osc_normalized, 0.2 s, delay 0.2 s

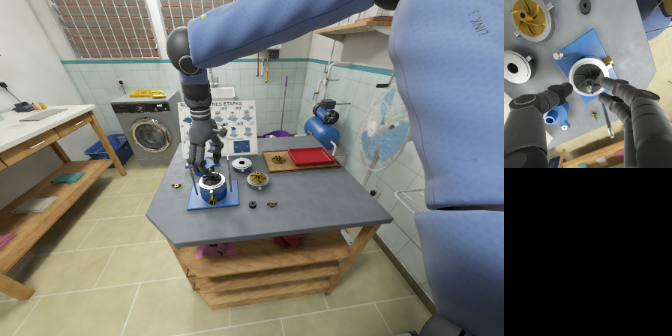R 672 31 155, 0 0 -100, -78 62 0, 46, tips 0 -38 177, 15 30 178, -15 30 178. Base. Head -12 36. Camera 142 -20 507, 80 -16 -58, -20 -98 0

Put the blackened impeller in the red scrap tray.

[0.002, 0.000, -0.076, 0.000, 0.000, 0.000, 0.59, 0.000, -0.009, 0.000, 0.000, 0.003, 0.000, 0.000, 0.003, 0.000, 0.000, 0.000, 0.000, 0.000, 0.000]
